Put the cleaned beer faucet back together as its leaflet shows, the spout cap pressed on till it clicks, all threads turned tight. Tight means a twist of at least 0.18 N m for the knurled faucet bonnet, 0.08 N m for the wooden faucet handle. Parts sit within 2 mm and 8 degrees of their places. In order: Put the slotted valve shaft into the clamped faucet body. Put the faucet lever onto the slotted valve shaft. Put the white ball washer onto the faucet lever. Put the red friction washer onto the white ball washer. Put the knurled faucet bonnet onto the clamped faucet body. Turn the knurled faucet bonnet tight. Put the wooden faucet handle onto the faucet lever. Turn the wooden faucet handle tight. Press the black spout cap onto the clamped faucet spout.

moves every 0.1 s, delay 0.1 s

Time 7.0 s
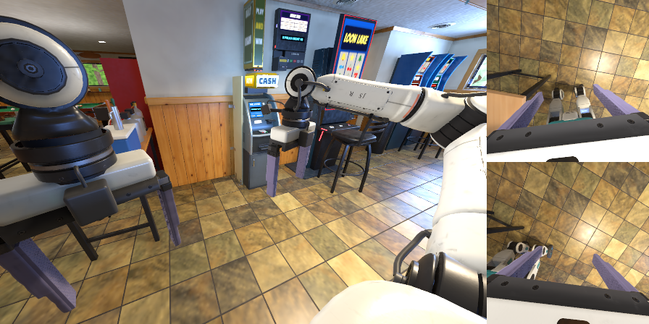C527 R532569348500600500575500566128e598518316 L457567288500600500575500566128e410509230 E459526

hold
hold
hold
hold
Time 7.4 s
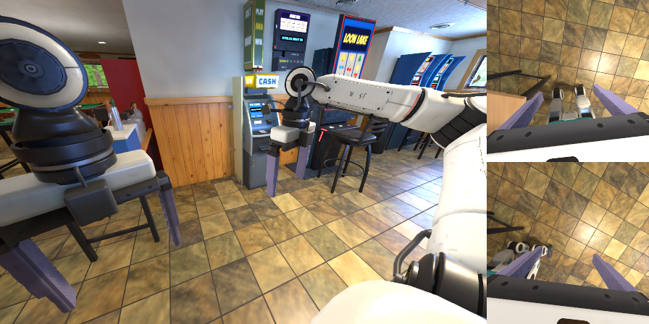C527 R532569349500600500575500566128e598518317 L457567288500600500575500566128e410509231 E459526

hold
B500500501
B500500505
B500500509
B500500514
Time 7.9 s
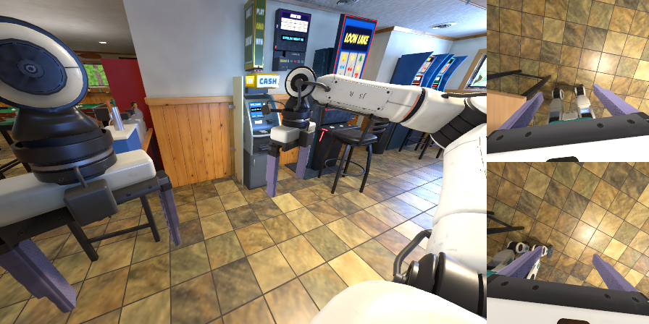C527 R532569349500600500575500566128e598518317 L457567288500600500575500566128e410509230 E459526

B500500518
B500500522
R499500500 B500500526
B500500531
